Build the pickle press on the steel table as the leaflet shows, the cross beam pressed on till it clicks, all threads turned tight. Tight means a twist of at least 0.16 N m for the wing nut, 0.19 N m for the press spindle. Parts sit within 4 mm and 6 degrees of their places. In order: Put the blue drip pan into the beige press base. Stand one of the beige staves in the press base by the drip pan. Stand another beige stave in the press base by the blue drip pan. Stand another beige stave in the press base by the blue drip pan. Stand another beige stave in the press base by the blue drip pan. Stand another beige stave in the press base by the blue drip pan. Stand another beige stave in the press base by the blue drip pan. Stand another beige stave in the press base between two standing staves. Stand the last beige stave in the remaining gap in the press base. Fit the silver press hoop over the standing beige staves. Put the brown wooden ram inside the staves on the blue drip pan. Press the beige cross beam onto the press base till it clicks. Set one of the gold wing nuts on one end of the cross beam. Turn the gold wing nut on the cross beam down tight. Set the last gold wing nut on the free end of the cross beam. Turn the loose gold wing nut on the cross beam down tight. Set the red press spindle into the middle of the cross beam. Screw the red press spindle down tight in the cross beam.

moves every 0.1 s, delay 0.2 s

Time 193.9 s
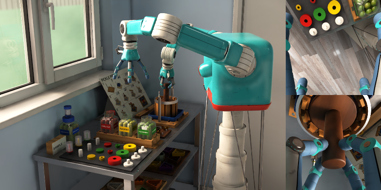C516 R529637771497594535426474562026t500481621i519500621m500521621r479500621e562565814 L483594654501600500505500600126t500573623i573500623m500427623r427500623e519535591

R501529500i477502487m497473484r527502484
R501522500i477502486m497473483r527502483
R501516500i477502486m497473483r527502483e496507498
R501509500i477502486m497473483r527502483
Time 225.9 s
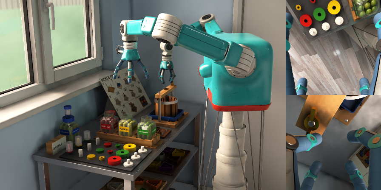C516 R533634804500600501419499559049t500471622i534500623m500534623r466500623e597547818 L483594654501600500505500600126t500573623i573500623m500427623r427500623e519535591

R509500486500496499500t500494502
R503500486t500492502
R500500488500498500500t500492502
R502499491
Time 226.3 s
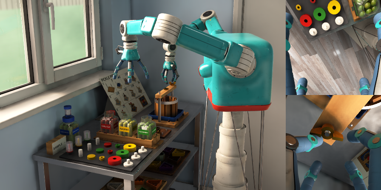C516 R537634800500600501416500555050t500470622i534500623m500534623r466500623e597546818 L483594654501600500505500600126t500573623i573500623m500427623r427500623e519535591

R506499492t500496501
R509499493
R510499494t500501500
R506499496499500500500t500503500
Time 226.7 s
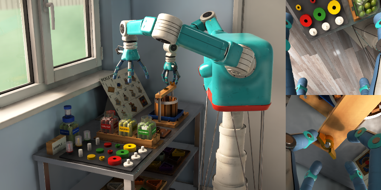C516 R538635797500600501415500553057t500463624i534500623m500534623r466500623e597545817 L483594654501600500505500600126t500573623i573500623m500427623r427500623e519535591

Rt500503499
R501499500
hold
hold
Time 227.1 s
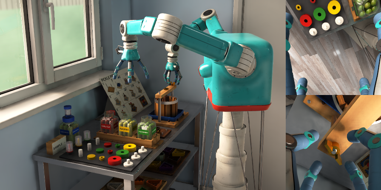C516 R540635795500600500415500553055t500466623i534500623m500534623r466500623e598543817 L483594654501600500505500600126t500573623i573500623m500427623r427500623e519535591

hold
R501499500500497500500
R500499500500480500500
R500498500500463500500
R501498500500456500500
